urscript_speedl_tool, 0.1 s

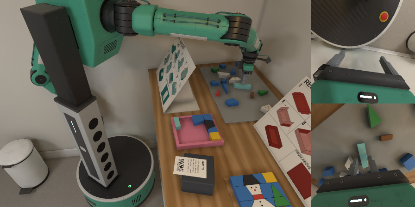R 469 674 998, -1 100 -1, -26 -1 -97, 32. L -520 1126 1123, 0 100 -1, -99 0 -11, 110. Base. Camera 1593, -3 63 77, 100 5 0

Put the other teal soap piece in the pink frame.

speedl(in_tool([-0.005, -0.006, -0.004, -0.02, -0.03, -0.11]), a=5) # right
rq_move(180) # right
speedl(in_tool([0.000, 0.000, 0.000, 0.00, 0.00, 0.00]), a=5) # left
rq_move(0) # left
set_base([0.000, 0.000, 0.00])
